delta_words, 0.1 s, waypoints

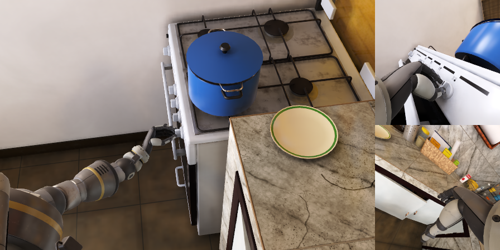R -89 649 129, 0 100 0, 99 0 -12, 81, tips 13 -10 103, 18 89 104, 3 90 105, -11 90 102, -24 88 86. L -79 1096 816, 99 0 13, 13 30 -94, 8, tips 16 -29 104, 18 -52 106, 3 -48 104, -10 -43 101, -23 -45 92. Camera 1761, -2 79 61, 100 3 0

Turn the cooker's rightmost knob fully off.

L left 18 down 2 near 2 tipaway 0 open 17t498510500i500492498m500490500r500485500l499487500
